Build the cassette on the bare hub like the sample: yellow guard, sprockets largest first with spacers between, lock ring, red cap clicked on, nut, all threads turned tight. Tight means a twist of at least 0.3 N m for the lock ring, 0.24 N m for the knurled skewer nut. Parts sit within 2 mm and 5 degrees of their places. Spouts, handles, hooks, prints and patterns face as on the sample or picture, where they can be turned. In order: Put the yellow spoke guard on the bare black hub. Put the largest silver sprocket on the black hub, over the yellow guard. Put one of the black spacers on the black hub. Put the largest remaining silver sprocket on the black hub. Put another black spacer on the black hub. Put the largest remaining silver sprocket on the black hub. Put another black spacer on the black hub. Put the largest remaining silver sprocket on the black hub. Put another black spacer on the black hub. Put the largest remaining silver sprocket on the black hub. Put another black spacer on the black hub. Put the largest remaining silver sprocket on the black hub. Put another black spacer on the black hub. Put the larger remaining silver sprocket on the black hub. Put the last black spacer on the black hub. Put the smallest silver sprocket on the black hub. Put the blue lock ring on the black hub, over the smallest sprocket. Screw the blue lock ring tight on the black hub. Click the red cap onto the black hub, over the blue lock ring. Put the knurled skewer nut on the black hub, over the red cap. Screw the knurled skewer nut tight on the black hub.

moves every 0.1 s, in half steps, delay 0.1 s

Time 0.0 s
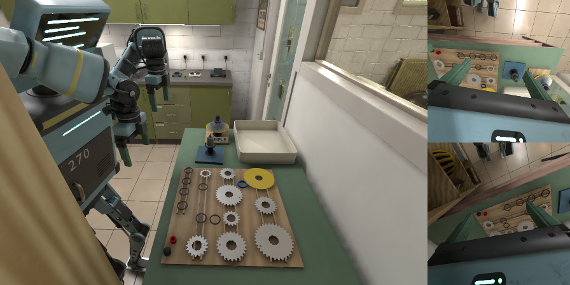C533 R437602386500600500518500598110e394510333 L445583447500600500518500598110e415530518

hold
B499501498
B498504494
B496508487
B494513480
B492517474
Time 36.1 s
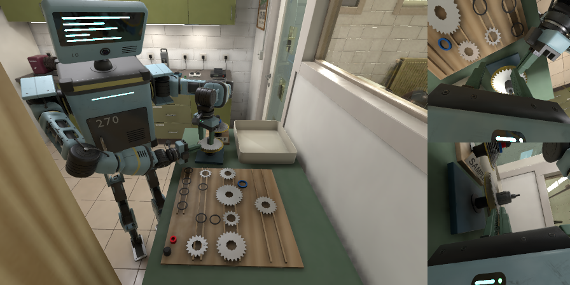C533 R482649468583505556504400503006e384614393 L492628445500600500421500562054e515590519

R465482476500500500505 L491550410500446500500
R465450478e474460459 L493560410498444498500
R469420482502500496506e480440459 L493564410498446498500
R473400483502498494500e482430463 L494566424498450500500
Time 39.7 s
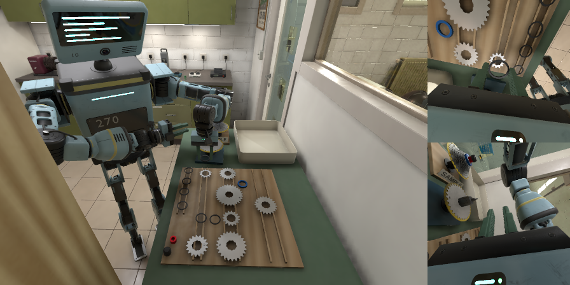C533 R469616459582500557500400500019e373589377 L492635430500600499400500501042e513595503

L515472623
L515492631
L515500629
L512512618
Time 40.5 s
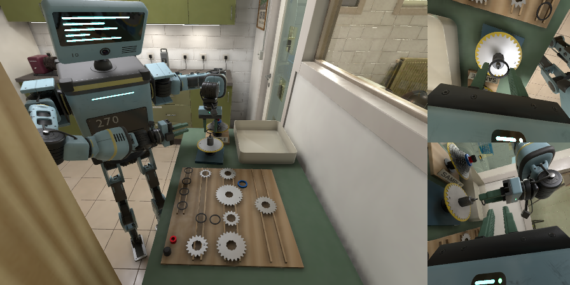C533 R469616459582500557500400500019e373589377 L497632477500600500400500501042e506585553

L500536500
L500520500
hold
hold
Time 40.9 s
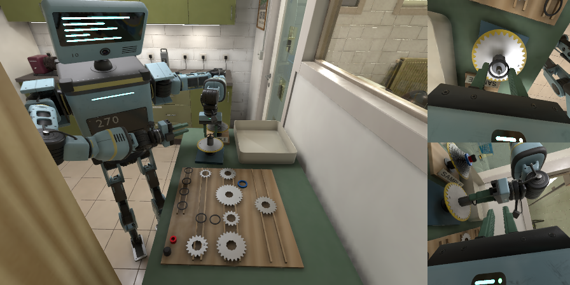C533 R469616459582500557500400500019e373589377 L497639477500600500400500501042e505585553

L500500500
hold
L500502502
L498504502
L498510502
L500514500
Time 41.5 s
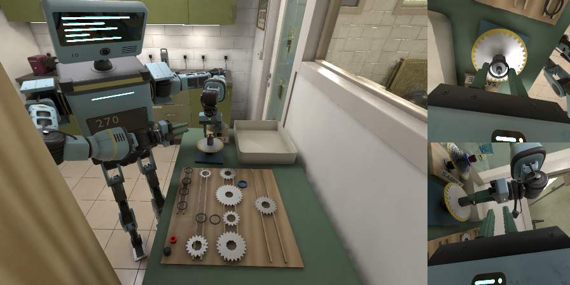C533 R469616459582500557500400500019e373589377 L497639477500600500400500501042e505585554

L500516500
L500514500
L500508500
L500504500
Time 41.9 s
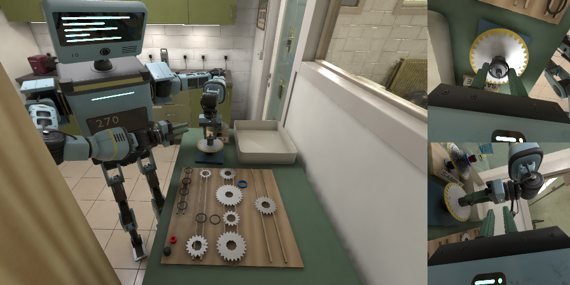C533 R469616459582500557500400500019e373589377 L497643477500600500400500501042e505585554

hold
L500500500
L500500500
L500504500
L500508500
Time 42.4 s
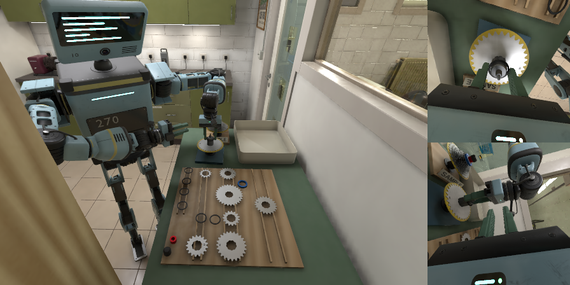C533 R469616459582500557500400500019e373589377 L497643477500600500400500501042e505585554

L500512500
L500512500
L500512500
L500510500
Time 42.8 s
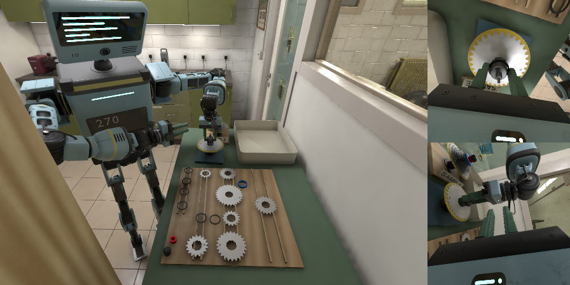C533 R469616459582500557500400500019e373589377 L497645477500600500400500501042e505586554

L500512500
L500512500
L500512500
L500510500
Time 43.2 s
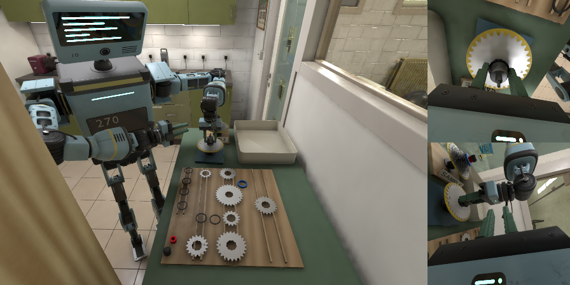C533 R469616459582500557500400500019e373589377 L497648477500600500400500501042e505586553

L500510500
L500512500
L500510500500500500510
hold
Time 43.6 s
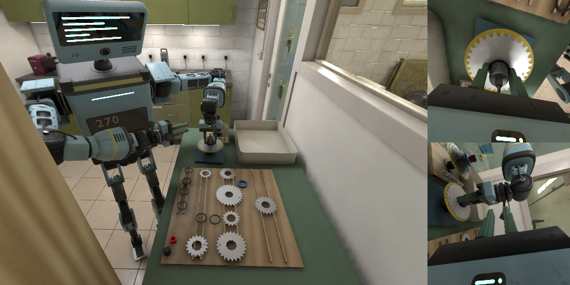C533 R469616459582500557500400500019e373589377 L497651477500600500400500501042e506587553

hold
hold
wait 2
L500474500
L500444500
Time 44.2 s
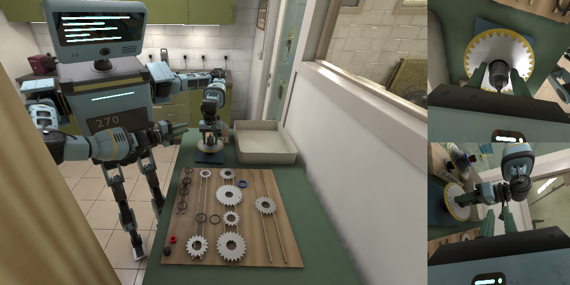C533 R469616459582500557500400500019e373589377 L497651477500600500400500501052e506587553

L500422500
L502416494
L506422470500496500500
L515434437500490500503e532510426
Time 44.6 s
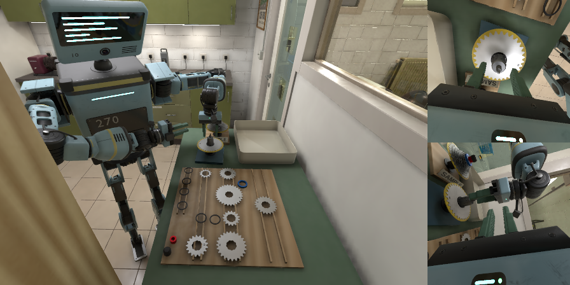C533 R469616459582500557500400500019e373589377 L497636477500600500400500501052e505585553

L521462401500486500500
L523486375500482500500
L523502365502480500500
L523504363500480498500
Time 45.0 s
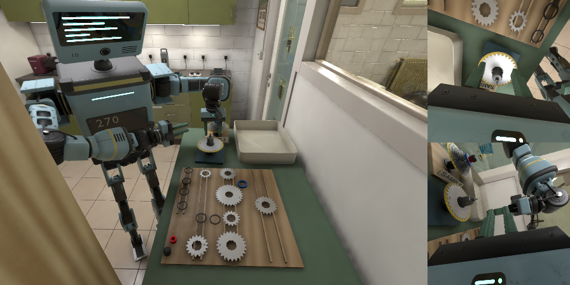C533 R469616459582500557500400500019e373589377 L501626458500600500400500492055e513588532

L521512365500480498500
L519524369500480498500e489510376
L519548375498480498500e482512389
L522566381498480498500
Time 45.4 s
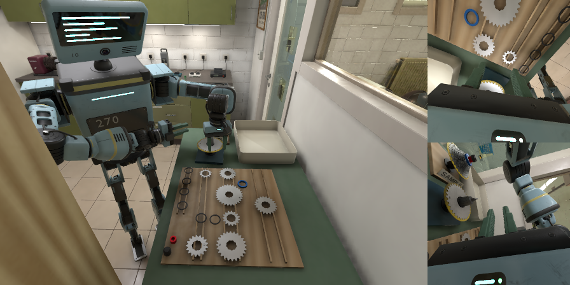C533 R469616459582500557500400500019e373589377 L506630426500600501403500475055e512593497

L520580389498480500500
L519580397498480498500
L516586421498486498500
L509586451498494498500
